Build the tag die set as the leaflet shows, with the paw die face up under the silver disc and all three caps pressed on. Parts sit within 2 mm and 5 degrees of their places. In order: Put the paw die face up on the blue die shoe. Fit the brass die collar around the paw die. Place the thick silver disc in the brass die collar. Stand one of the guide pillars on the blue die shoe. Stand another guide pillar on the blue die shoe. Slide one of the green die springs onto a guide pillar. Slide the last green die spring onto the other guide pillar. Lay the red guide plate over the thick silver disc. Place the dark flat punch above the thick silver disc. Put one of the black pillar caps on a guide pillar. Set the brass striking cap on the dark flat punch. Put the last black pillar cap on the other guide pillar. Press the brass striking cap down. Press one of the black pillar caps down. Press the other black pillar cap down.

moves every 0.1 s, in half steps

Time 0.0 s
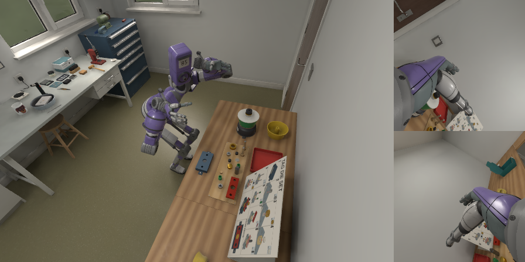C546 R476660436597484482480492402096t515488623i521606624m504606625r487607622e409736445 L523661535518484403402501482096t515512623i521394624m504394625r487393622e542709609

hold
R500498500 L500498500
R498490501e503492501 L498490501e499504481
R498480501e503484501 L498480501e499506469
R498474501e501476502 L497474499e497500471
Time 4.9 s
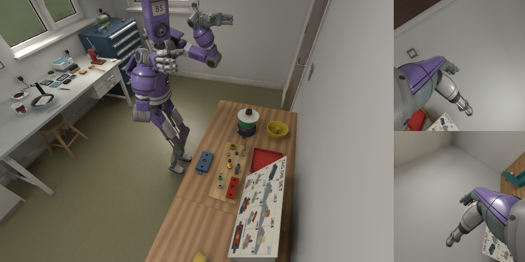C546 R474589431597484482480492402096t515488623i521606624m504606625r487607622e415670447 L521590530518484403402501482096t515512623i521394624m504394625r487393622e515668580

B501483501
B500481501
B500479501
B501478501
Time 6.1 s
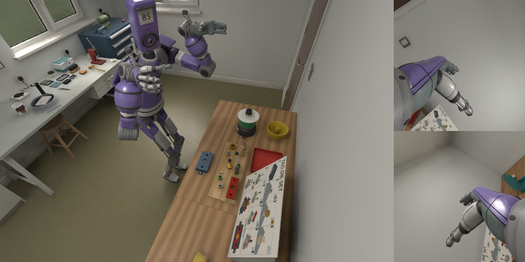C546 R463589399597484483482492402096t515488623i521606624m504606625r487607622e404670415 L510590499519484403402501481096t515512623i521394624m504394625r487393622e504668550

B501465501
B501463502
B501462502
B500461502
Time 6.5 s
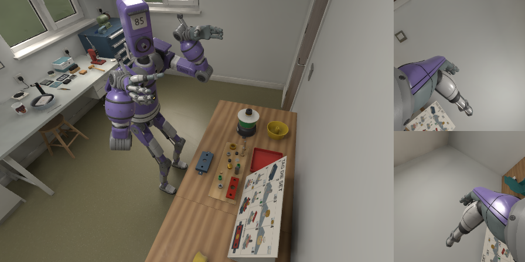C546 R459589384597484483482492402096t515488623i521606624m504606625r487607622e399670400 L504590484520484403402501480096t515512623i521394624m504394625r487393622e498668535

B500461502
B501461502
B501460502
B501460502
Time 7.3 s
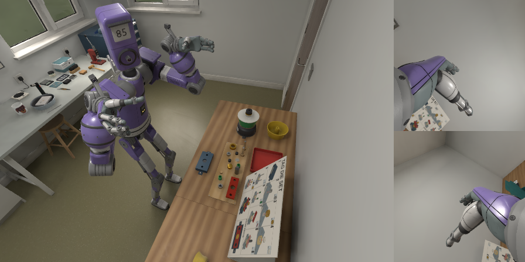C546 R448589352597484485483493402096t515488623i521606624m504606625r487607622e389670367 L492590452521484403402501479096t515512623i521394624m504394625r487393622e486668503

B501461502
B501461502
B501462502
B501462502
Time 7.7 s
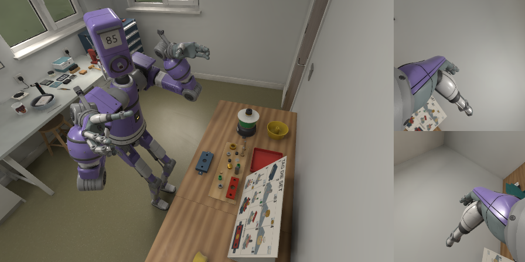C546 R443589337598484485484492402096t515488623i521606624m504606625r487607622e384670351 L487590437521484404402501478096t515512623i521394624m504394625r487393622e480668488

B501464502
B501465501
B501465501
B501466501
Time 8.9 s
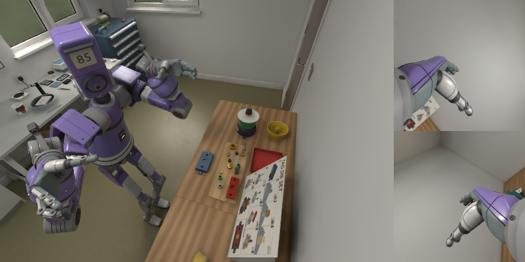C546 R432589301598483486485493401096t515488623i521606624m504606625r487607622e372670314 L475590402522484404403501477096t515512623i521394624m504394625r487393622e467668451

B501483501
B501484501
B500486501
B500489500
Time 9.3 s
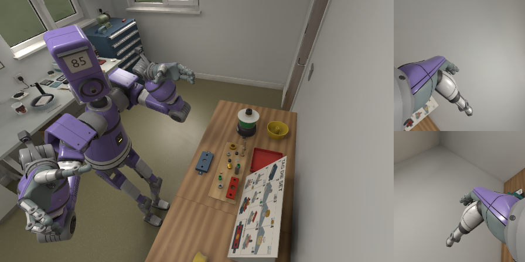C546 R431589294598484487485493401096t515488623i521606624m504606625r487607622e371670307 L473590395523484404403501477096t515512623i521394624m504394625r487393622e465668445

B500492500
B500494500
B500496500
hold
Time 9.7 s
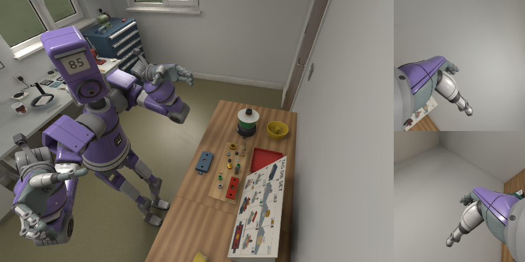C546 R430589292598484487485493401096t515488623i521606624m504606625r487607622e370670305 L472590394523484404403501477096t515512623i521394624m504394625r487393622e464668442

hold
hold
hold
hold
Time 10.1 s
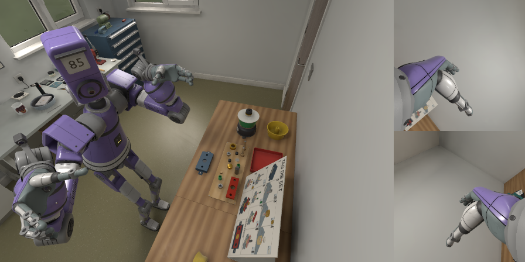C546 R430589293598484487485492401096t515488623i521606624m504606625r487607622e370670305 L472590394523484404403501477096t515512623i521394624m504394625r487393622e464668442

hold
hold
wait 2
Li499500500m500510500r500504501
Li497500500m500534493r500524499
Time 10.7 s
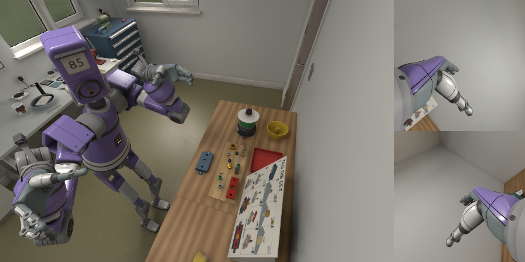C546 R430589293598484487485492401096t515488623i521606624m504606625r487607622e370670305 L472590394523484404403501477096t515512623i521394624m504396625r487394622e464668442

Li495500500m501555471r501557481
Li495500500m502548457r502559455
Lm502525462r503537450
Lm501507480
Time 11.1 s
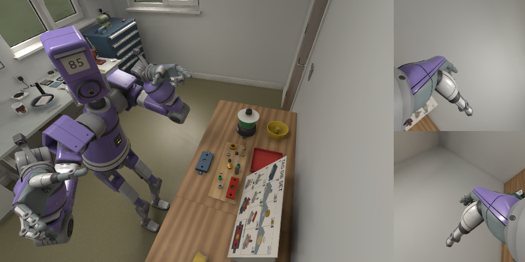C546 R430589293598484487485492401096t515488623i521606624m504606625r487607622e370670305 L472590394523484404403501477072t515512623i515395624m506455584r489460581e464668442

Lm500502493r501501489
Lm500501495r500500495
Lr500499496
hold
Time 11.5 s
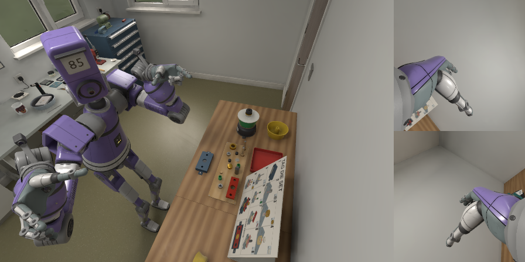C546 R430589293598484487485492401096t515488623i521606624m504606625r487607622e370670305 L472590394523484404403501477071t515512623i515395624m506457575r490460567e464668442

hold
L506504501
L516514502501500502500
L529526504505498504500
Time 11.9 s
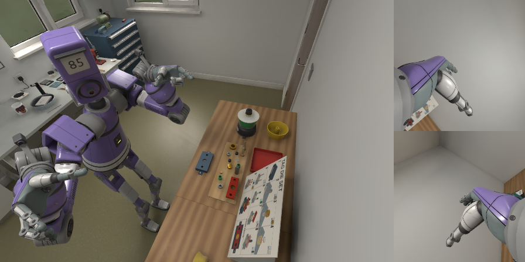C546 R430589293598484487485492401096t515488623i521606624m504606625r487607622e370670305 L475592394523485404403500477071t515512623i515395624m506457574r490460566e464670443

L544540509506496506500
L557556512507496507500
L568574515510496508500
L574588520511496509500e479576541
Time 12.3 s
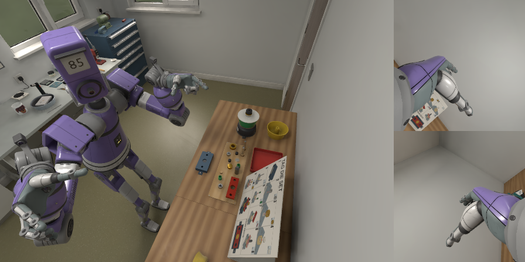C546 R430589293598484487485492401096t515488623i521606624m504606625r487607622e370670305 L488606397526493404404497474071t515512623i515395624m506457574r490460566e463680450

L578606527514494510500e469584547
L576620533516494509500
L571630541517494510500
L566640547518492509500
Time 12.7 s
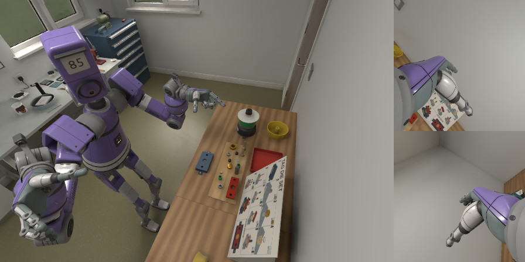C546 R430589293598484487485492401096t515488623i521606624m504606625r487607622e370670305 L504633405531507405405493469071t515512623i515395624m506457574r490460566e454698462

L557650556521492510500
L545656564523494509500
L534658571523494509500
L522650575523494509500
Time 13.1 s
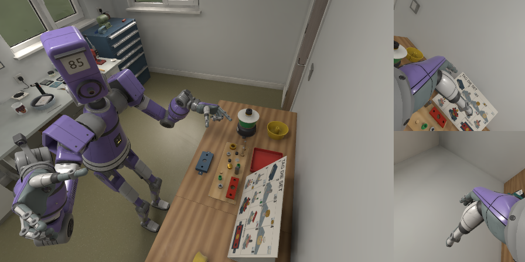C546 R430589293598484487485492401096t515488623i521606624m504606625r487607622e370670305 L513668419534524409407493463071t515512623i515395624m506457574r490460566e439713480

L508646577524496508500
L498634576526498507500
L491624576525498505500
L483608572522498504500
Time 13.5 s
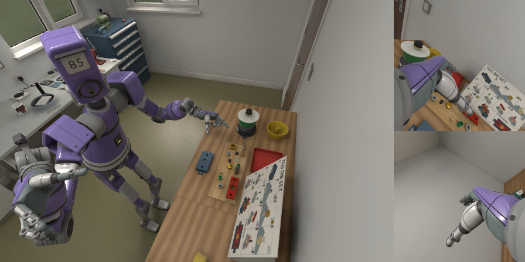C546 R430589293598484487485492401096t515488623i521606624m504606625r487607622e370670305 L513697436534542416408496461071t515512623i515395624m506457574r490460566e421718497

L478596568521500505500
L478580561519502504500
L481564551517502503500
L483552543514502503500
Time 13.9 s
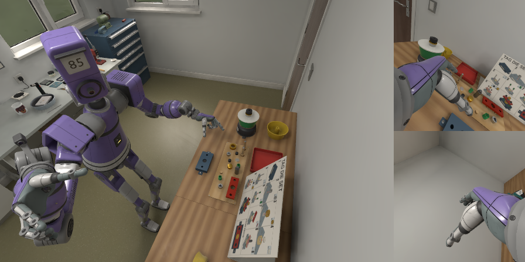C546 R430589293598484487485492401096t515488623i521606624m504606625r487607622e370670305 L508714449532554422408499461071t515512623i515395624m506457574r490460566e408717508

L485536532511500502500
L488524522508500502500
L495512511
hold
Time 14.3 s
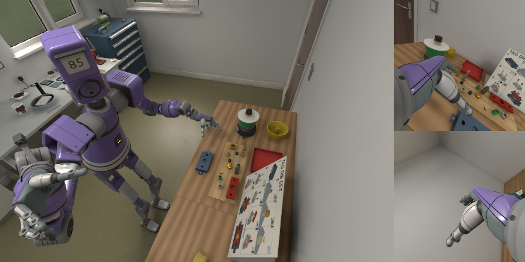C546 R430589293598484487485492401096t515488623i521606624m504606625r487607622e370670305 L506718453532557424408500461071t515512623i515395624m506457574r490460566e404716512

hold
hold
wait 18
L513518494501494502500t500498501i500506502
L527540489503488501500t500493502i500513502
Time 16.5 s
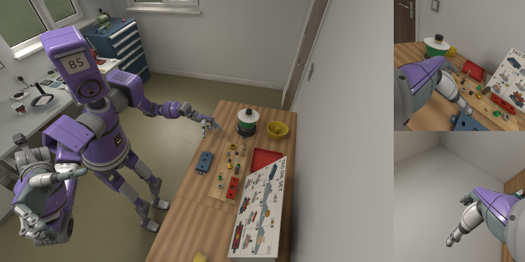C546 R430589293598483486485492401096t515488623i521606624m504606625r487607622e370670305 L508721452533558426409499459069t515511623i515398625m506457574r490460566e404717510

L543562481504484502500t500488501i500516501
L552576477507480503500t500487501i500512500
L555582475507476503500i500509500e520530412
L553578474506476501500i500511500
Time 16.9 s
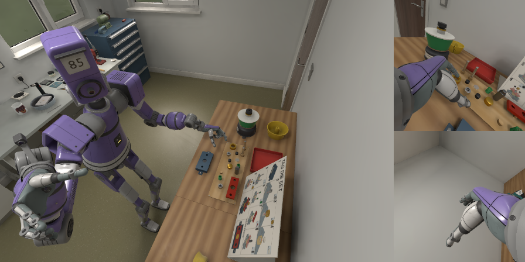C546 R430589293598484486485493401096t515488623i521606624m504606625r487607622e370670305 L519738448543561434416500445045t515497625i515415626m506457574r490460566e408723495

L540560478504482502500t500496499i500511500
L528542484504488502500t500492499i500511499
L514520495t500491500i500505500
L504508499t500490500i500503500
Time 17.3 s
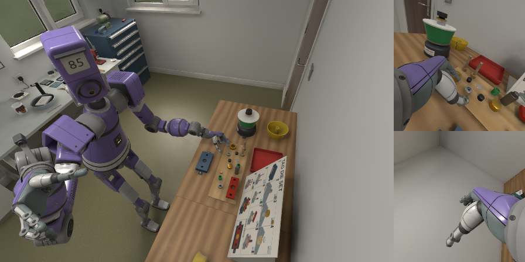C546 R430589293598484486485492401096t515488623i521606624m504606625r487607622e370670305 L525745445547563438420500440032t515489625i515426625m506457574r490460566e411725483

Lt500490500
Lt500497499i500506499
Lt501483497i502521495m500500498r500500498
Lt500497500i500499500m500499500r499500500
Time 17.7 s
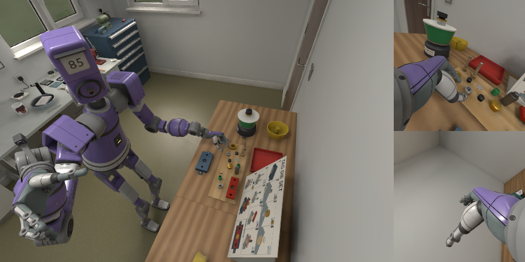C546 R430589293598484487485492401096t515488623i521606624m504606625r487607622e370670305 L525745445547563438420500440012t516476623i516439623m506457573r490460565e411725483

Lt501489499i501505499m500499500r500500499
Lt499505501i499489502m500500501r500500501
L502502499
L508508490
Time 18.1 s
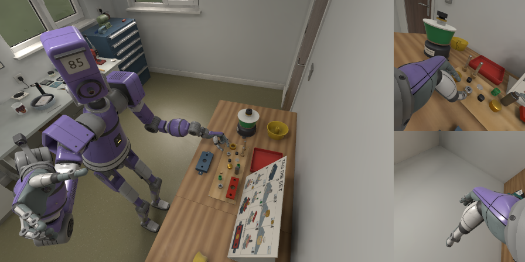C546 R430589293598484487485492401096t515488623i521606624m504606625r487607622e370670305 L525746445547563438420500440020t515478624i515429625m506457574r490460566e411725483

L514514478t500502500e516498492
L518520473e523496494
L519522478500498500500e520496491
L515516483e514498485
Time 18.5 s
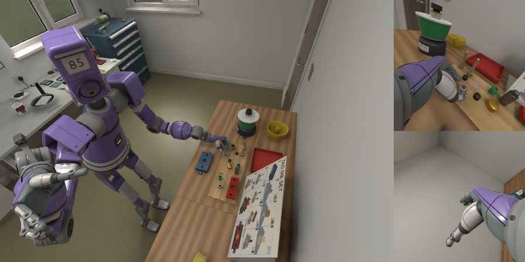C546 R430589293598484487485492401096t515488623i521606624m504606625r487607622e370670305 L529750440547563438421500439021t515478624i515428625m506457574r490460566e415725481

L508512487e508498487
L504508492e504500492
Le501500497
hold
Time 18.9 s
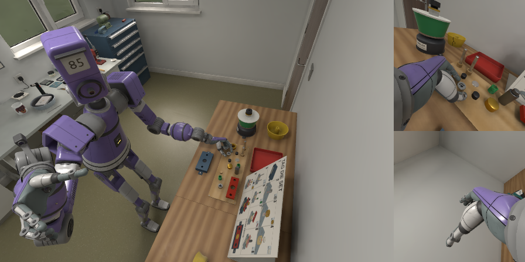C546 R430589293598484487485492401096t515488623i521606624m504606625r487607622e370670305 L530751438547563438421500439021t515478624i515428625m506457574r490460566e416725479

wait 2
Lt500498500i500502500
Lt500495500i500504500
hold
Lt500496500i500504500
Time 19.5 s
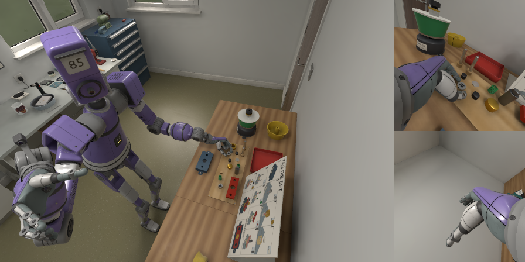C546 R430589293598484487485492401096t515488623i521606624m504606625r487607622e370670305 L530751439547563438421500439015t515475624i515431625m506457574r490460566e416724479

Lt500497500i500504500
Lt500497500i500504500
Lt500497500i500504500
Lt500501500i500502500
Lt500497499i500504499
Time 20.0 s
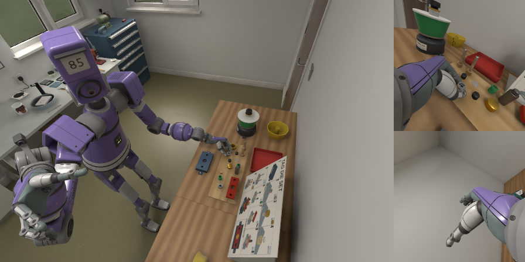C546 R430589293598484487485492401096t515488623i521606624m504606625r487607622e370670305 L530751439547563438421500439012t515473624i515435626m506457574r490460566e416724479

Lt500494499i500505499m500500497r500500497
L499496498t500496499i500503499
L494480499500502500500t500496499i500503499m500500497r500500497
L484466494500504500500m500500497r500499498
